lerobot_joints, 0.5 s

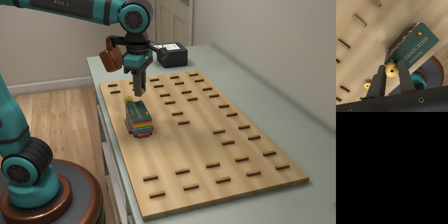R joints 0 -17 118 0 79 -168, 480 2 119, 0 0 -100, -21 -98 0, 23. Camera 665 -916 565, -9 87 -49, 99 11 0
{"j1.pos": -0.2, "j2.pos": -16.9, "j3.pos": 117.7, "j4.pos": 0.2, "j5.pos": 79.2, "j6.pos": -167.8, "grip.pos": 21}

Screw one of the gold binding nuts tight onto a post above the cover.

{"j1.pos": -0.2, "j2.pos": -16.6, "j3.pos": 120.1, "j4.pos": 0.2, "j5.pos": 76.5, "j6.pos": -167.9, "grip.pos": 10}
